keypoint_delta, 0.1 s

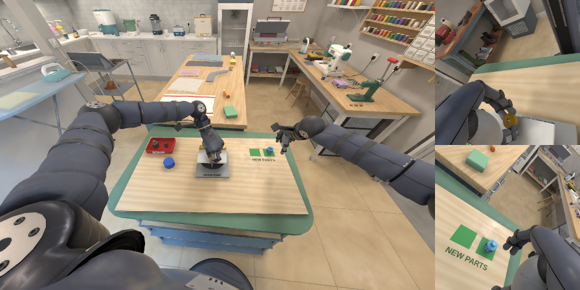R 294 483 465, 0 100 0, 12 0 99, 59, tips 14 9 124, 24 84 126, 6 83 125, -10 40 66, -21 39 59. L -27 514 416, 1 100 0, -62 0 79, 15, tips 15 -32 124, 24 -62 125, 6 -62 125, -10 -40 58, -21 -40 53. Base. Head 22 46. Camera 646, 0 72 70, 100 0 0

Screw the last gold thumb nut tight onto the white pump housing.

R501500499500500506499500497t500500500i500500500m500501500r500500500l500500500 L501500499516500492480500507t501483495i498510497m500510496r500499499l500500499 B500500500
